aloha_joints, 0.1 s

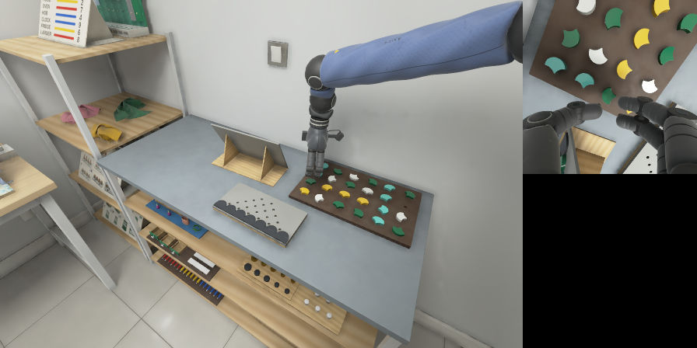R joints 111 16 -125 82 -65 26 -26, 879 -81 72, -5 0 -100, -100 0 5, 21, tips 0 -23 158, 15 21 160, -15 21 160. Torso joints 601. Camera 143 7 629, 78 10 -62, 13 -99 0
[1.933, 0.282, -2.177, 1.423, -1.143, 0.452, -0.450, 0.14, 0.000, -0.023, 0.158, 0.015, 0.021, 0.160, -0.015, 0.021, 0.160, 0.601]

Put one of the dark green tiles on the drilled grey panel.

[1.929, 0.281, -2.179, 1.419, -1.141, 0.451, -0.452, 0.14, 0.000, -0.023, 0.159, 0.015, 0.021, 0.160, -0.015, 0.021, 0.160, 0.601]
